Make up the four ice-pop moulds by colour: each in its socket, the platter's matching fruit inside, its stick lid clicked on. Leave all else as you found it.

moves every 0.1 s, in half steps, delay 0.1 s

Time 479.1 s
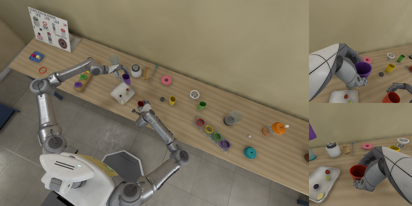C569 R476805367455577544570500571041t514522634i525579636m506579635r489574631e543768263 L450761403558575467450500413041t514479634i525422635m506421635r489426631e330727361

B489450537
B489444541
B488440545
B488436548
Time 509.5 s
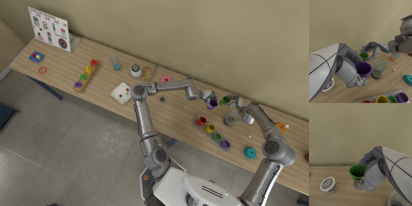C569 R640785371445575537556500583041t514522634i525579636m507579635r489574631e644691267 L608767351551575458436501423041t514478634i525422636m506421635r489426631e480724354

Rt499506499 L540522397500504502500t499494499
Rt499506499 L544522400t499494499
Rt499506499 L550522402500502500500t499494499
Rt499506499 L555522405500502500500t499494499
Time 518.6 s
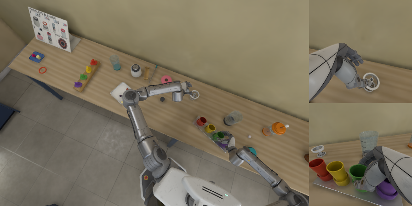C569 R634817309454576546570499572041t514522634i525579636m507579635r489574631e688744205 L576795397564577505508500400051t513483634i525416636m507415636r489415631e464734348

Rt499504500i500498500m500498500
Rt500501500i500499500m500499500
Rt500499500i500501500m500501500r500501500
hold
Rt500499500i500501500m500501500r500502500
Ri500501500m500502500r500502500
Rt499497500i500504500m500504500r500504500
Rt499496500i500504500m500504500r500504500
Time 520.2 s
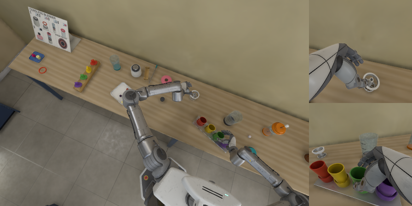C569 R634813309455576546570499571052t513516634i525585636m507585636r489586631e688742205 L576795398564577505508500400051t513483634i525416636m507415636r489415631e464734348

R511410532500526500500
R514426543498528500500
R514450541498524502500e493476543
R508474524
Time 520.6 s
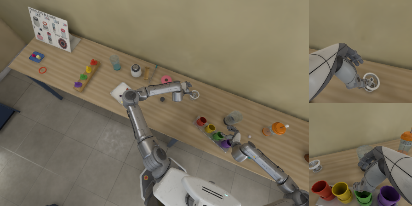C569 R637796317463577552581500558052t513516634i525585636m507585636r489586631e689734210 L576795397564577505508500400051t513483634i525416636m507415636r489415631e464734348

hold
hold
hold
hold
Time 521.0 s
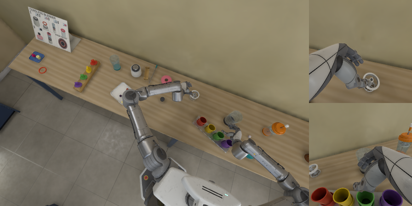C569 R638794319464577553583500556052t513516634i525585636m507585636r489586631e688732213 L576795397564577505508500400051t513483634i525416636m507415636r489415631e464734348

hold
B499502501
B498508505
R498498498 B496516510
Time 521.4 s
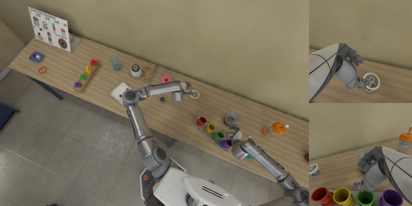C569 R637795319464577553583500556052t513516634i525585636m507585636r489586631e688732213 L575795398564577505508500400051t513483634i525416636m507415636r489415631e464734348

B493524514
B490532518
B487539523
B485546528
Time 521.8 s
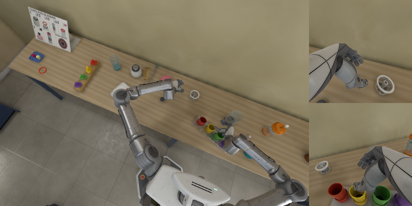C569 R622795328461576552580500560052t513516634i525585636m507585636r489586631e679732223 L556795403564577508513500401051t513483634i525416636m507415636r489415631e449734349

B484551531
B482556534
B480560537
B479564539
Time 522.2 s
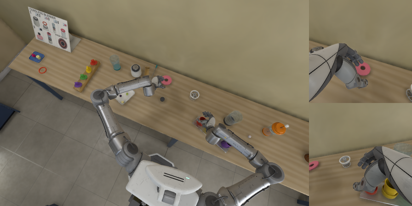C569 R588795343457577548574500567052t513516634i525585636m507585636r489586631e656732243 L516795412563577514522500402051t513483634i525416636m507415636r489415631e416734348

B478568541
B477569542
B477570543
B477570542
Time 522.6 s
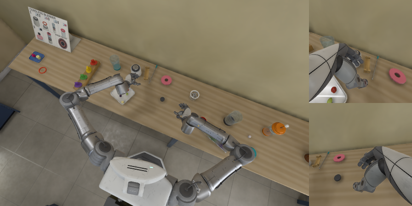C569 R542795358452577542566500575052t513516634i525585636m507585636r489586631e623732266 L462795418561577521534500406051t513483634i525416636m507415636r489415631e373734342

B478568541
B478566540
B479563539
B480559536
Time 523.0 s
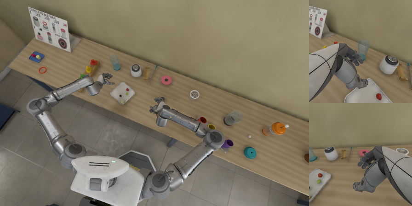C569 R496795367447577536556500583052t513516634i525585636m507585636r489586631e587732286 L409795417558577528545499411051t513483634i525416636m507415636r489415631e329734331

L503496496 B482554533
B485549530
B487543526
B489536522
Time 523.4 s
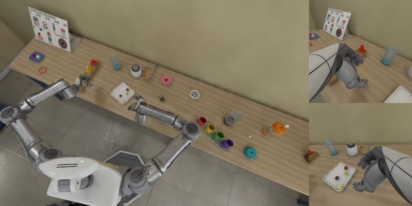C569 R459794370444577531548500588052t513516634i525585636m507585636r489586631e556732298 L368795412555576534553500415051t513483634i525416636m507415636r489415631e295734318

B491528517
B494521513
B496513507
hold
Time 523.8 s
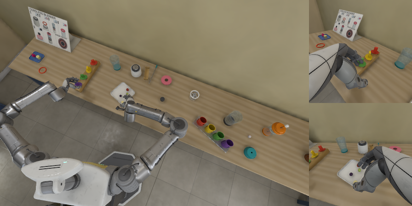C569 R440794370443577528544500590052t513516634i525585636m507585636r489586631e537732304 L347795408553576536557500418051t513483634i525416636m507415636r489415631e275734309

hold
hold
Rt500499500i499502500m500499499
Rt499493501i498509501m499486492r500492498
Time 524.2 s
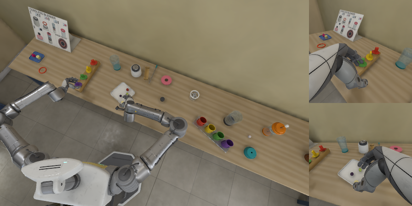C569 R441795370442577528544500590052t513516634i525585636m507585636r489586631e537732304 L348795408553577536557500418051t513483634i525416636m507415636r489415631e275734309

Rt497484501i495518501m499469474r499471484
Rt496479500i494523499m500466455r500461463
Rt497481498i496515498m499478460r501468449
Ri497509498r502487459
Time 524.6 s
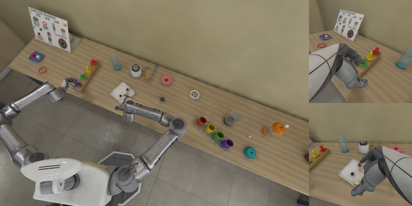C569 R440794370442577528544500590068t509495634i519609636m506548593r488545595e536732304 L347795408553577536557500418051t513483634i525416636m507415636r489415631e275734309

Ri497504499m501499489r501498478
Rm501500494r500501492
Rt500501500i498497501m501500495
R498508510500506500500t501504501i500493501m500500498
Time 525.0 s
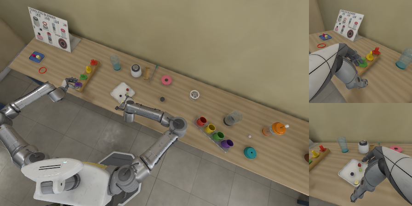C569 R440795370442577528544500590073t509490633i517611635m507547582r489544572e536732304 L347795408553577536557500418051t513483634i525416636m507415636r489415631e275734309

R495524530500512500500t501508501i500491501
R490542549500520500500t502510500i500490500
R488556561502526500500t502510500i500490500
R488568561502530502500t502509500i500490500
